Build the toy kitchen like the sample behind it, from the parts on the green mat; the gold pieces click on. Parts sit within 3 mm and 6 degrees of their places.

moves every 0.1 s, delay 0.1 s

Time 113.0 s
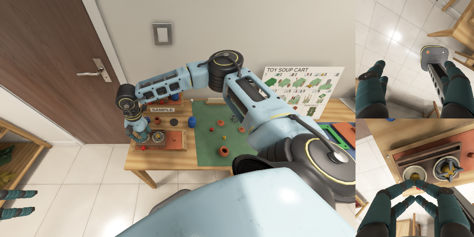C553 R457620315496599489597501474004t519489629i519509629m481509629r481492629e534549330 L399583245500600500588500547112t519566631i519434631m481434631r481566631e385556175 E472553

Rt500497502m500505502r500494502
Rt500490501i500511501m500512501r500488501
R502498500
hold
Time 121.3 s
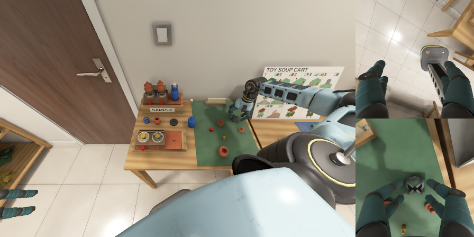C553 R588641362500600500592500461045t519469631i519531631m481531631r481469631e610554295 L398583245500600500588500547112t519566631i519434631m481434631r481566631e385556175 E472553

R500505499
hold
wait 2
R500500499t500512500i500488500m500488500r500512500
hold
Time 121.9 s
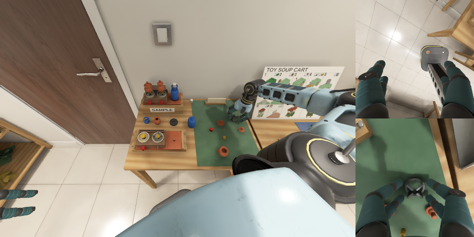C553 R588642362500600501592501461042t519471631i519529631m481529631r481471631e610554296 L398583245500600500588500547112t519566631i519434631m481434631r481566631e385556175 E472553

Rt500508500i500492500m500492500r500508500
Rt500503498i500494498m500494498r500506498
Rt500504498i500493497m500493498r500506498
hold
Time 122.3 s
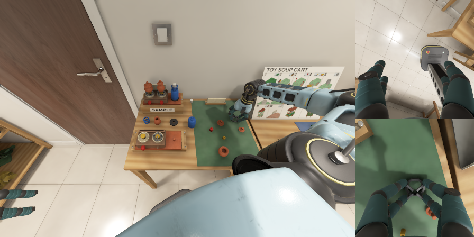C553 R588642362500600501592501461028t519478631i519522631m481522631r481478631e610554296 L398583245500600500588500547112t519566631i519434631m481434631r481566631e385556175 E472553

R498492499i500494498m500495498
R495478498500501500500i500495499
R484467494500502500500
R469461489500503500500
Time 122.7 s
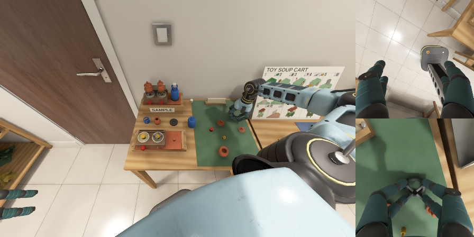C553 R587638361500600501592501461027t519479631i519522631m481522631r481478631e611554294 L398583245500600500588500547112t519566631i519434631m481434631r481566631e385556175 E472553

R454463484500504500500
R444468482500504500500
R439474480499505500500
R437478479499505500500
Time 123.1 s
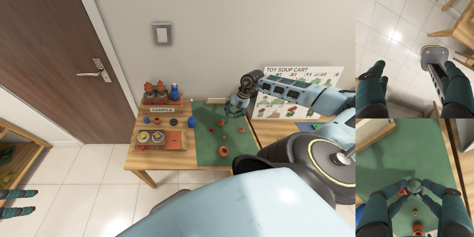C553 R572626357500600501590501457027t519479631i519522631m481522630r481478631e611553294 L398583246500600500588500547112t519566631i519434631m481434631r481566631e385556176 E472553

R436481478499506500500
R435483477499506501500
R435485477499506501500
R434486477499506501500
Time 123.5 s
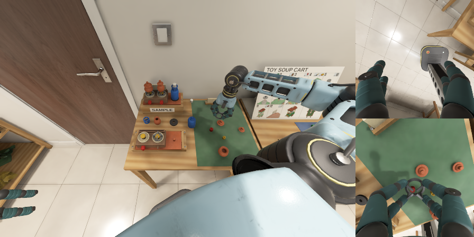C553 R550620350500600501587500451027t519479631i519522631m481522630r481478631e607552302 L398583245500600500588500547112t519566631i519434631m481434631r481566631e385556175 E472553

R434487478500506501500e471489537 Le499500500
R434488478500506501500
R435488478500506500500
R435489477500506500500
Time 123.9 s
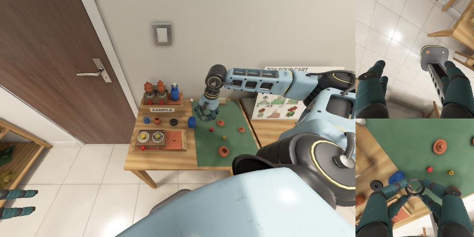C553 R526616342501600501583500444027t519479631i519522631m481522630r481478631e596548314 L399583245500600500588500547112t519566631i519434631m481434631r481566631e385556175 E472553

R435489477500506501500
R434491477499506501500e445487533
R434491478499506501500e443487529
R434492478499506501500e437489525
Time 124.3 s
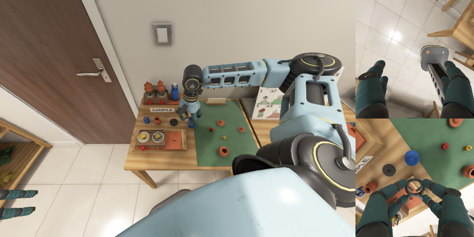C553 R507613335501600500580500439027t519479631i519522631m481522630r481478631e578544326 L399583245500600500588500547112t519566631i519434631m481434631r481566631e385556175 E472553

R434493478500506501500e437492520
R434494477500505501500e436494515
R434496477500505501500e432494509
R434498477500505501500e433499504
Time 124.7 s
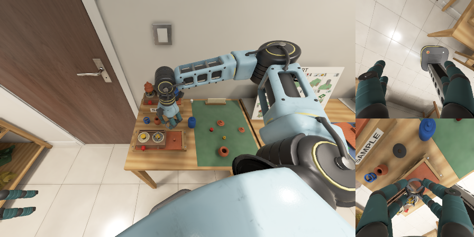C553 R485611328501600500575499434027t519479631i519522631m481522630r481478631e556542331 L399584245500600500588500547112t519566631i519434631m481434631r481566631e385556175 E472553

R436501479500505502500e436501499
R440506480500504502500
R453511484500503502500
R471517490
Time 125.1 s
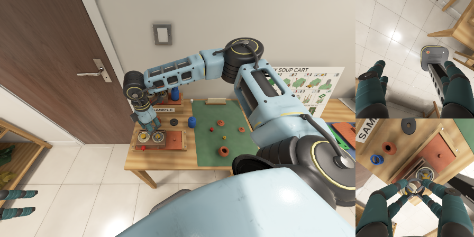C553 R462612321501600500571499430027t519479631i519522631m481522630r481478631e536542330 L399584245500600500588500547112t519566631i519434631m481434631r481566631e386556175 E472553

R486516495500501501500
R496511499
hold
hold
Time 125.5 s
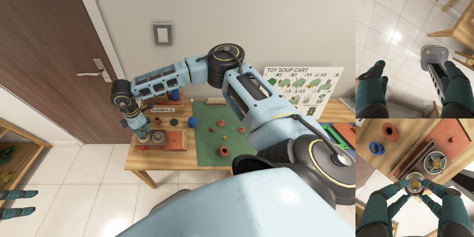C553 R458616319501600500571499429027t519479631i519522631m481522630r481478631e532545330 L399584245500600500588500547112t519566631i519434631m481434631r481566631e385556175 E472553

hold
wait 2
R502499500
R503499500
hold
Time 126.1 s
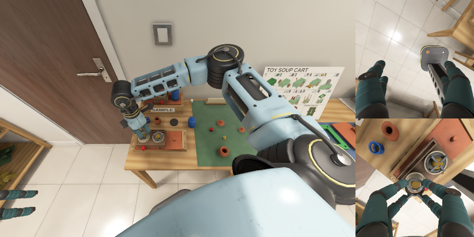C553 R458616319500600500571500429027t519479631i519522631m481522630r481478631e532545330 L399584245500600500588500547112t519566631i519434631m481434631r481566631e386556175 E472553

hold
hold
R502502499501499500500
R502504499501497500500
R502506499
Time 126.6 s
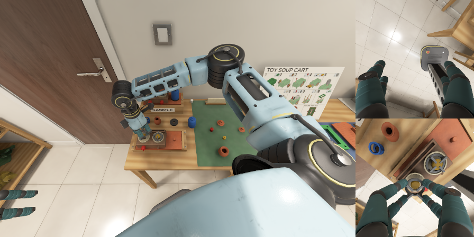C553 R458617319500600500572500430027t519479631i519522631m481522630r481478631e532545330 L399584245500600500588500547112t519566631i519434631m481434631r481566631e386556175 E472553

R502508500
R502510500
R502511500
R501512499
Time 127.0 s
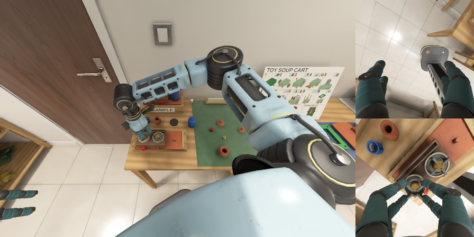C553 R459621319500600501573500431027t519479631i519522631m481522630r481478631e532546330 L399584245500600500588500547112t519566631i519434631m481434631r481566631e386556175 E472553

R501511499
R501508499
hold
hold
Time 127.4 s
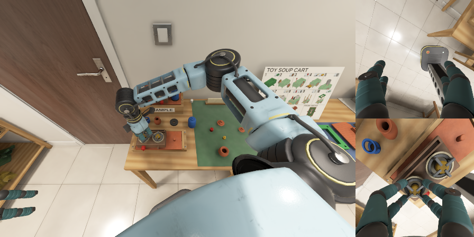C553 R459623319500600501573500431027t519479631i519522631m481522630r481478631e532548330 L399584245500600500588500547112t519566631i519434631m481434631r481566631e386556175 E472553

hold
R502500500t500502500i500496499m500496500r500505499
Rt500501500i500499500m500499500r500502500
Rt500499500i500501500m500501500r500499500
R501499499t500497500i500503500m500503500r500497500
R502489500t500495500i500505500m500505500r500495500
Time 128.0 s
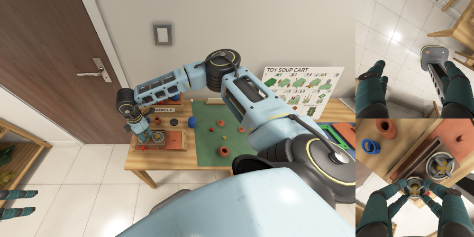C553 R459623319500600501573500431032t519477631i519524631m481524631r481476631e532548330 L399584245500600500588500547112t519566631i519434631m481434631r481566631e386556175 E472553

R504478501t500493500i500506500m500507500r500493500
R515473509500503500500t500495500m500504500r500495500
R528474519500505500500i500502500
R542482529500508500500r500499500
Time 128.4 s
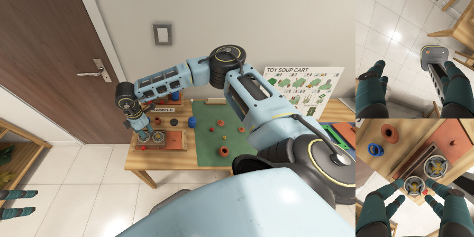C553 R464615323500600501570500429042t519471631i519529631m481529631r481471631e537544331 L399584245500600500588500547112t519566631i519434631m481434631r481566631e386556175 E472553

R552488536500510500500
R557495539500511500500
R558498541500512500500
R559500541500512500500e552499494
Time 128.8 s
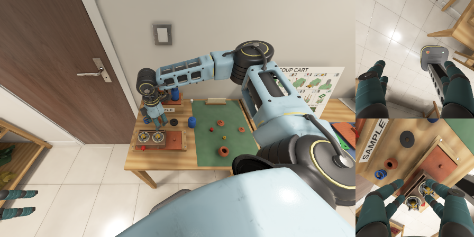C553 R480613335500600501562501421042t519471631i519529631m481529631r481471631e555543332 L399584245500600500588500547112t519566631i519434631m481434631r481566631e385556175 E472553

R559502541500513499500
R559503540500513499500
R558504540500513499500
R558505540500514500500
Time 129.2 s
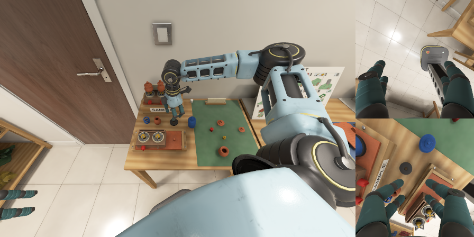C553 R499614349500600500550500413042t519471631i519529631m481529631r481471631e572544328 L399583245500600500588500547112t519566631i519434631m481434631r481566631e385556175 E472553

R559505540500514500500
R559506540500514499500
R559506540500514499500
R558507541501514499500e521503488
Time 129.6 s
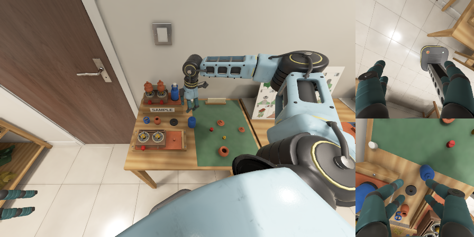C553 R521616364500600499533500406042t519471631i519529631m481529631r481471631e583547323 L399583245500600500588500547112t519566631i519434631m481434631r481566631e385556175 E472553

R558507541501514499500e515501491
R557508541501513499500
R557509540501513500500
R557510540501512500500
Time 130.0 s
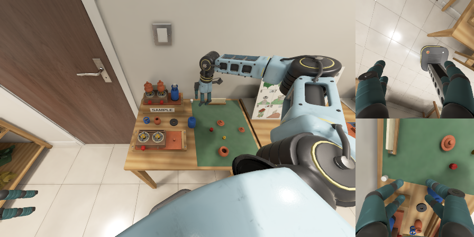C553 R540619378499600500518500402042t519471631i519529631m481529631r481471631e588548321 L399583245500600500588500547112t519566631i519434631m481434631r481566631e385556175 E472553

R558511540501512500500
R556513539500511499500
R553515537501510499500
R542518530501509499500
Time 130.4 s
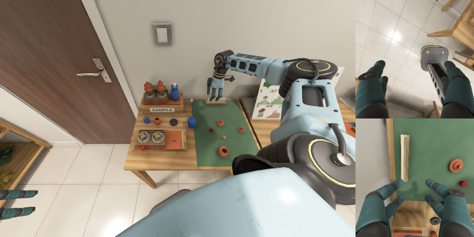C553 R556623390499600499506499400042t519471631i519529631m481529631r481471631e586550322 L399583245500600500588500547112t519566631i519434631m481434631r481566631e385556175 E472553

R531520522501506499500
R517515512501504499500
hold
hold
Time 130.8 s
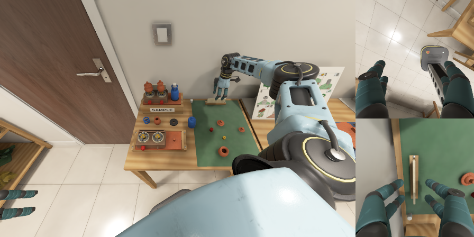C553 R564629395500600499501499400042t519471631i519529631m481529631r481471631e582553324 L399583245500600500588500547112t519566631i519434631m481434631r481566631e385556175 E472553

hold
hold
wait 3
R499499499
hold
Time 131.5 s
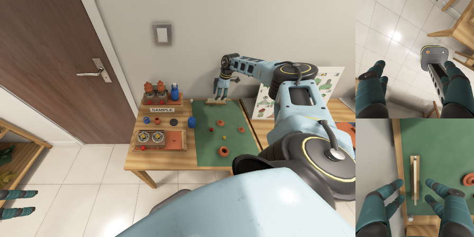C553 R564629396500600500500500400042t519471631i519529631m481529631r481471631e582553324 L399583245500600500588500547112t519566631i519434631m481434631r481566631e385556175 E472553

R499499499
hold
hold
R499509498t500510500i500495500m500490500r500505500
R499517497
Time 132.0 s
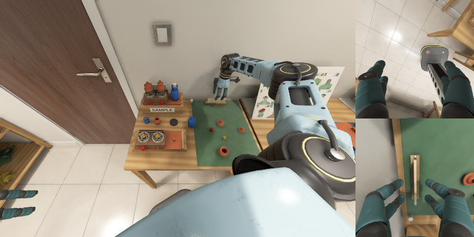C553 R564630396500600500500500400036t519475631i519527631m481525631r481473631e582554324 L399583245500600500588500547112t519566631i519434631m481434631r481566631e385556175 E472553

R499521498t500505500i500495500m500495500r500505500
R500519498t500503500i500495500m500496500r500505500
R500512499i500495500r500505500
Rt500501500i500499500m500499500r500501500
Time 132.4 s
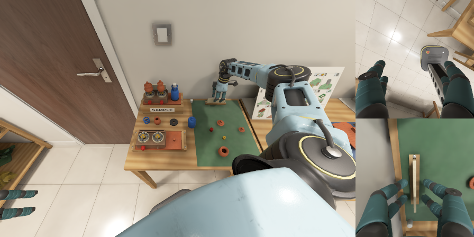C553 R564636395500600500500500400025t519480631i519521631m481520631r481478631e580556324 L399583245500600500588500547112t519566631i519434631m481434631r481566631e385556175 E472553

R500501499t500504499i500494498m500493498r500506498
Rt499500500i500499500m500499500r500501500
Rt500503499i500495499m500495499r500505499
Rt500503499i500495499m500496499r500506499
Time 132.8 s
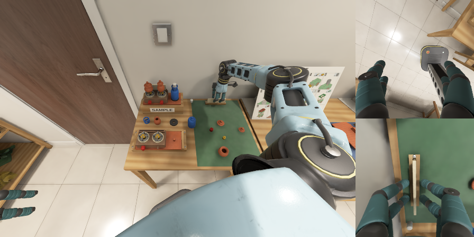C553 R564637395500600500500500400021t518482631i519519630m481517630r481481630e580556325 L399583245500600500588500547112t519566631i519434631m481434631r481566631e385556175 E472553

Rt500504501i500497501m500497501r500504501
Ri500497501m500498501r500503501
Rt500503501i500498501m500498501r500502501
Rt500505500i500496500m500496500r500504500
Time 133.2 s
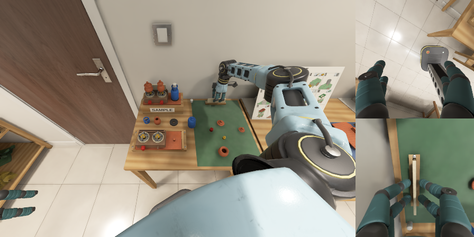C553 R564637395500600500500500400012t519486631i519515631m481513631r481486631e580556325 L399583245500600500588500547112t519566631i519434631m481434631r481566631e385556175 E472553

Rt500506500i500495500m500496500r500505500
Rt500505500i500495500m500496500r500505500
Rt500505500i500496500m500496500r500505500
Rt500501500i500495500m500501500r500505500
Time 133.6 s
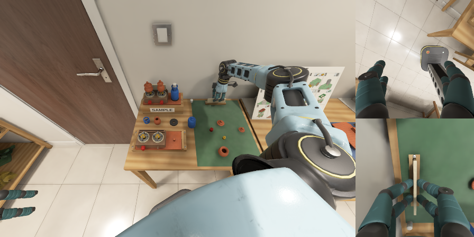C553 R564637395500600500500500400004t519491632i519511631m481510631r481490631e580556325 L399583245500600500588500547112t519566631i519434631m481434631r481566631e385556175 E472553

Rt500502499i500498499m500498499r500502499
Rt500505497i500493497m500492497r500506497
Rt500509496i500488494m500487494r500510494
Rt500509496i500487494m500486494r500512494
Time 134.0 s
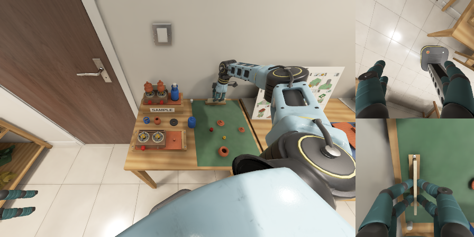C553 R564637395500600500500500400001t519492631i519510631m481509631r481492630e580556325 L399583245500600500588500547112t519566631i519434631m481434631r481566631e385556175 E472553

R500493499
R500482498
R494473494
R483468488
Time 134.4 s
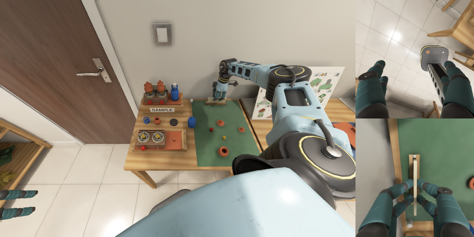C553 R563631394500600500500500400001t519492631i519509631m481509631r481492630e582555324 L399583245500600500588500547112t519566631i519434631m481434631r481566631e385556175 E472553

R471469479
R459472471e512485493 Le499499501
R451477465e509488495
R447481462e504489497
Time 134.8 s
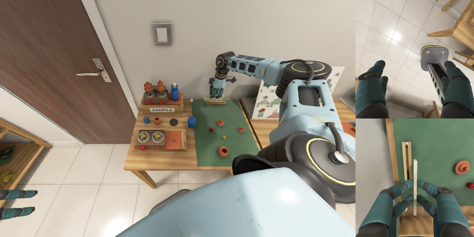C553 R551623387500600501500501400001t519492631i519509631m481509631r481492630e587549321 L399583245500600500588500547112t519566631i519434631m481434631r481566631e385555175 E472553

R445483461499500501500
R445485461
R445486461
R445486461
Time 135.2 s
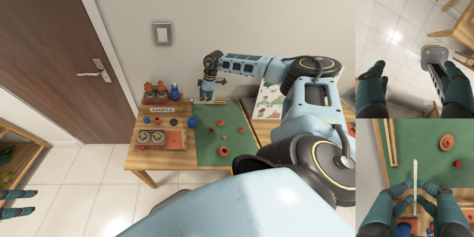C553 R533618374500600501500501400001t519492631i519509631m481509631r481492630e587547321 L399583245500600500588500547112t519566631i519434631m481434631r481566631e385555175 E472553

R444487461
R444488461
R444489460e474492513
R444490460e469491514
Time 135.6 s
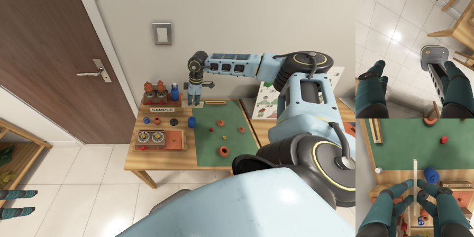C553 R515614362500600500500500400001t519492631i519509631m481509631r481492630e581545325 L399583245500600500588500547112t519566631i519434631m481434631r481566631e385555175 E472553

R444491460e465490514
R444491460
R444492461
R444493461
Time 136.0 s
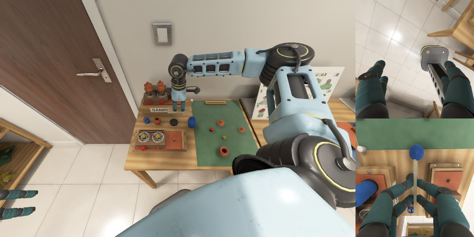C553 R493611347500600500500500400001t519492631i519509631m481509631r481492630e569542329 L399584245500600500588500547112t519566631i519434631m481434631r481566631e385556175 E472553

R445495461
R445497461
R447500462
R451506465e451500501
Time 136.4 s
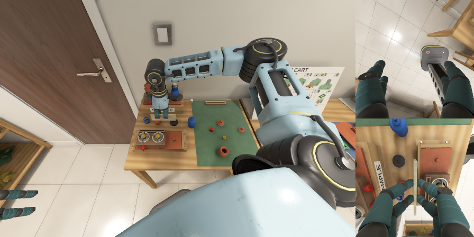C553 R475610334500600500500500400001t519492631i519509631m481509631r481492630e552541332 L399584245500600500588500547112t519566631i519434631m481434631r481566631e385556175 E472553

R462512472e459502499
R477517482
R490516491
hold
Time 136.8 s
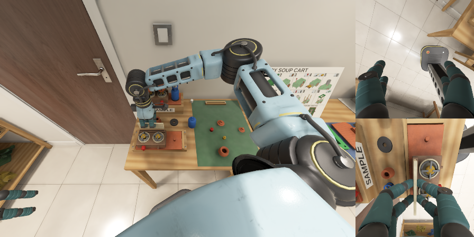C553 R467615329500600500500500400001t519492631i519509631m481509631r481492630e542543331 L399584245500600500588500547112t519566631i519434631m481434631r481566631e386556175 E472553

hold
R501501500i500487494
R501500500
hold
hold
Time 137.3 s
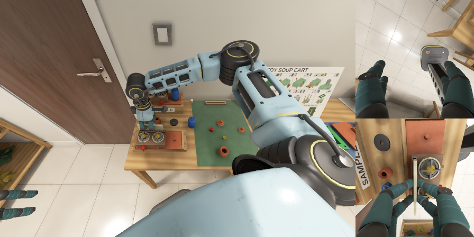C553 R467616329500600500500500400001t519492631i519509631m481509631r481492630e541543331 L399584245500600500588500547112t519566631i519434631m481434631r481566631e386556175 E472553

hold
R503499500
hold
R503499500
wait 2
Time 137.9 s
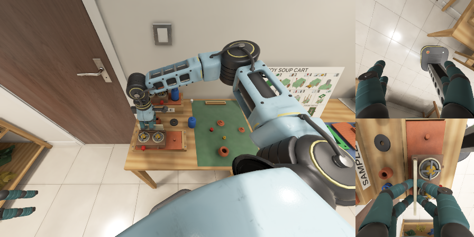C553 R467616329500600500500500400001t519492631i519509631m481509631r481492630e542543331 L399584245500600500588500547112t519566631i519434631m481434631r481566631e386556175 E472553

hold
R501501501493499502500
R500503502488498504500
R500504502488499504500
R501504501
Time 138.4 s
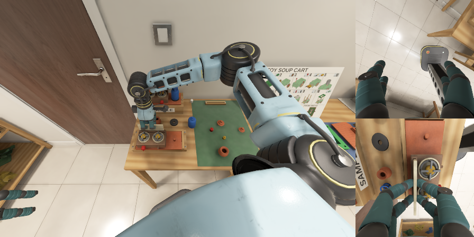C553 R467617329497599490502490401001t519492631i519509631m481509631r481492630e544546332 L399584245500600500588500547112t519566631i519434631m481434631r481566631e386556175 E472553

R502502503
R503501504
R504501504501500500500
R505501501502500499500
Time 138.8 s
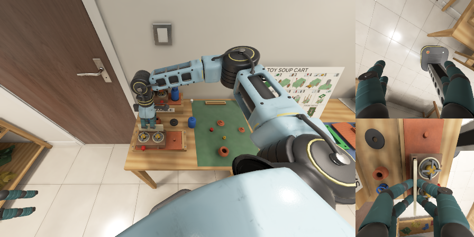C553 R467617330496599488502488401001t519492631i519509631m481509631r481492630e544547332 L399584245500600500588500547112t519566631i519434631m481434631r481566631e386556175 E472553

R503502498504500498500
R501503496505500496500
R500505495507500496500
R500506495508500498500
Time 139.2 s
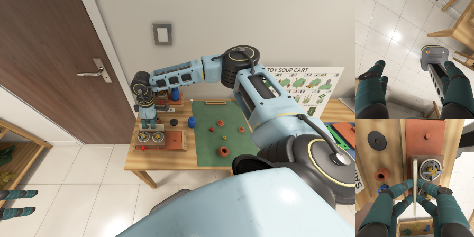C553 R467619329500600493502493400001t519492631i519509631m481509631r481492630e542546332 L399584245500600500588500547112t519566631i519434631m481434631r481566631e386556175 E472553

R500505496
hold
hold
hold
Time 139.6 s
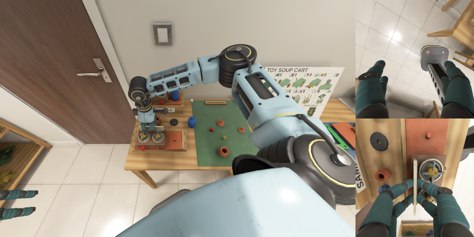C553 R467620329500600498502498400001t519492631i519509631m481509631r481492630e541545332 L399584245500600500588500547112t519566631i519434631m481434631r481566631e385556175 E472553

hold
Rt500504499i500493497m500494498r500505498
R501499500500500499500t499500500i500499500m500501500r500499500
Rt500498500i500502500m500502500r500498500
R501498500t500496500i500504500m500504500r500496500
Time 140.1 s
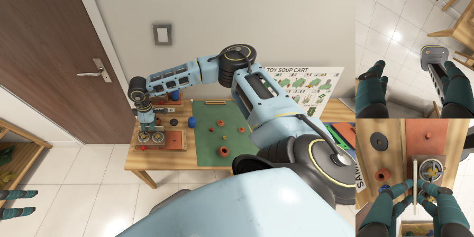C553 R467620329501600498502498400005t518490631i519511631m481511631r481490631e541545332 L399584245500600500588500547112t519566631i519434631m481434631r481566631e385556175 E472553

R502489499t500493500i500506500m500506500r500494500
R503479500i500506500
R508472505i500503500m500503500
R514474513
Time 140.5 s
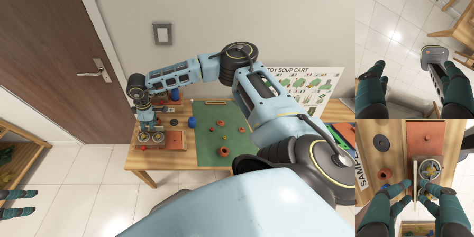C553 R468615329501600498502498400016t518484631i519516631m481516631r481485631e542543331 L399584245500600500588500547112t519566631i519434631m481434631r481566631e386556175 E472553

R525486524
R534501534501500501500
R541515539
R543525540501501500500
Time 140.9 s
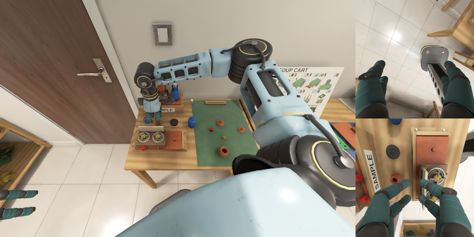C553 R479614341500600499502499400016t518484631i519516631m481516631r481484631e552543332 L399584245500600500588500547112t519566631i519434631m481434631r481566631e386556175 E472553

R541533538
R538539536501501500500
R532545530
R526549525e506517500
